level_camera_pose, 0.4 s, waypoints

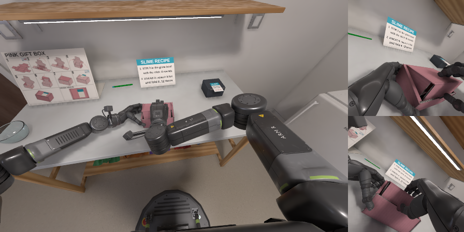R -81 433 371, -5 83 56, -7 -56 83, 38, tips 15 33 123, 21 85 125, 4 87 125, -12 85 122, -27 84 109. L -157 491 416, 89 46 8, 8 1 -100, 96, tips 15 18 120, 21 -112 119, 5 -109 125, -12 -109 121, -28 -105 102. Base. Head -4 45. Camera 1333, 1 77 64, 100 -1 0
R480608343495583556493444583038t500500500i500500500m500500500r500500500l500500500 L461623354589546508508501400096t500500500i500500500m500500500r500500500l500500500 B500500500 E500500

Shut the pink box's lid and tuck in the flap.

R480608341496591541492459591066t500478501i500506500m500505500r500505500l500503500 L461623354589546507508500400096t498492502i500506503m499508501r500507502
